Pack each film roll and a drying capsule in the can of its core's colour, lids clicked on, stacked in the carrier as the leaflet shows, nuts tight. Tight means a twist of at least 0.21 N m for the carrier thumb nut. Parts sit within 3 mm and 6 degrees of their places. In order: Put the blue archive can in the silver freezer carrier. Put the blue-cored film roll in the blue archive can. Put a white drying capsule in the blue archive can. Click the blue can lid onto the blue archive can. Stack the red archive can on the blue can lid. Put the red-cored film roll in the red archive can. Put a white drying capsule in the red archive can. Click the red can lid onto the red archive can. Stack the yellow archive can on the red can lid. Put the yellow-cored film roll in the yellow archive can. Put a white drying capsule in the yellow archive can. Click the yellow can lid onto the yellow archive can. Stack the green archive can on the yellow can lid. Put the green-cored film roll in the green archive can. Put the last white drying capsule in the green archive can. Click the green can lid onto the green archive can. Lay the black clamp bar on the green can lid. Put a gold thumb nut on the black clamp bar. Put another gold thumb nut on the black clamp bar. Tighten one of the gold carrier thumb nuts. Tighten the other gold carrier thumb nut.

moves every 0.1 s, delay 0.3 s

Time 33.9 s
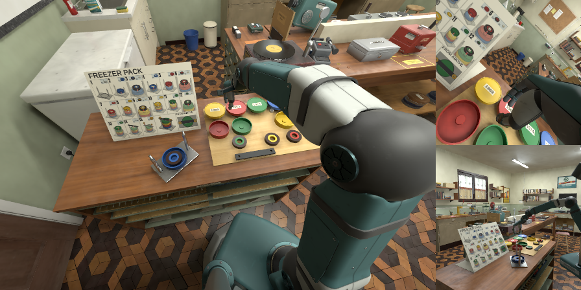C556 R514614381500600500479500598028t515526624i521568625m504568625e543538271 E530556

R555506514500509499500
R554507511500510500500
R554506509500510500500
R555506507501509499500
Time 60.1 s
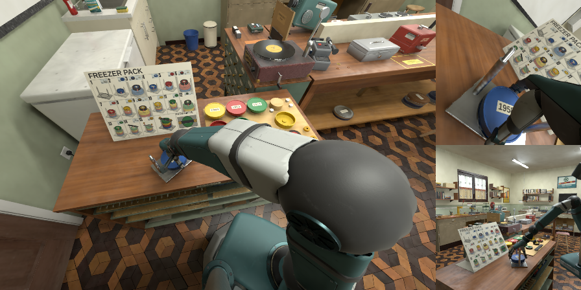C556 R452641328500600500429500571096t515485622i521607623m504607625e526537260 E530556

Ri500499501
Rt500503501
hold
hold
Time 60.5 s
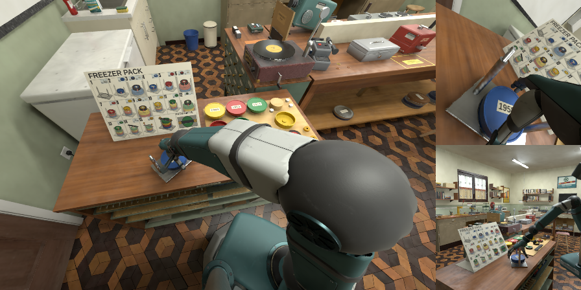C556 R452641328500600500429500571096t515478619i521616618m504614621e526537260 E530556

Rt500501500
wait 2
R500488500t500512505i500489505m500489504
R500475500t500511505
R500463500t500510505i500490505m500489504
R500455500t500507502i500492502m500492502
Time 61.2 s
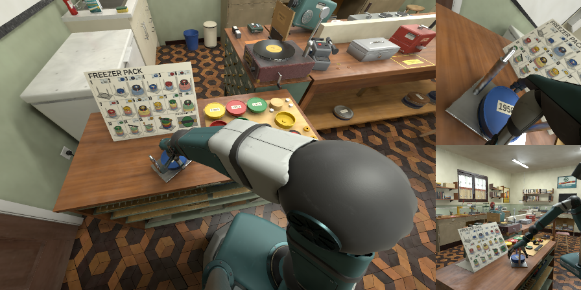C556 R452641328500600500429500571096t515481619i521613620m504614621e526537260 E530556

R500450500t500508501i500486501m500487501
R502450501t500512500m500488500
R508457507501502500500i500491499m500489499
R517468514501505502500i500491500m500488500
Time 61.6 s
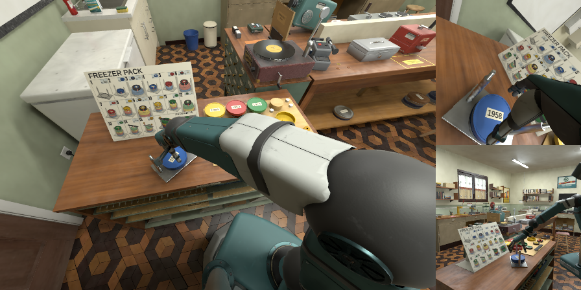C556 R452626328500600500429500571095t515492624i521601626m504601625e531534254 E530556

R528488522503508503500t500504499i500489500m500488500
R536508527504509503500t500510500i500488500m500488500
R540516529504510503500t500511500i500489500m500488500
R542517528505510503500t500510500i500487500m500488500
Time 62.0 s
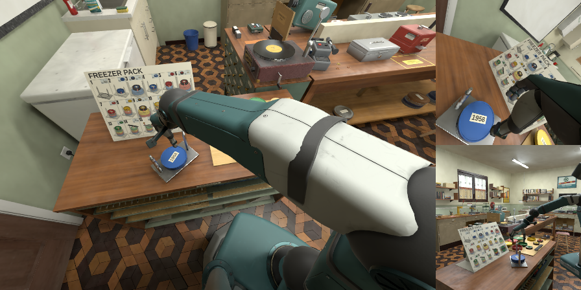C556 R456607331498600501432498573067t515504625i521586625m504586625e537532250 E530556

R545516526505511503500t500510500i500487500m500488500
R546516524505511503500t500510500i500493500m500494500
R547516522505510502500t500511500i500494500m500494500
R548517521506510502500t500512500
